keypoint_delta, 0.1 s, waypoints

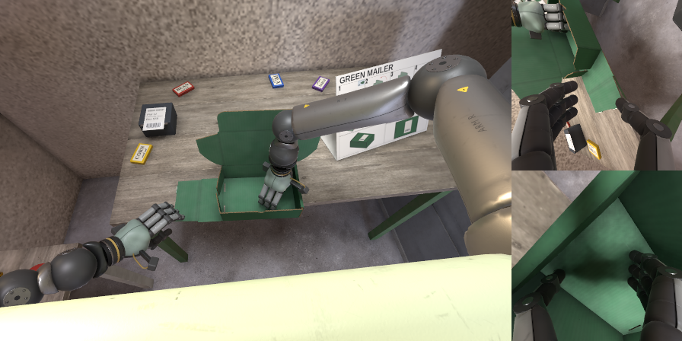R 72 720 359, 0 100 -1, -55 -1 -84, 97, tips 0 -58 145, 23 56 146, 0 56 147, -23 56 146. L -237 634 221, 50 62 61, -40 79 -47, 57, tips 0 38 145, 23 -37 147, 0 -36 147, -23 -37 146. Base. Head -6 58. Camera 1539, 0 85 53, 100 0 0

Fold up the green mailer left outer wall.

R498512497503498499507503508t500501500i500500501m500501501r500501500 L496623447512469533492463517t500500500i500499500m500500500r500500500 B500500500 E499500
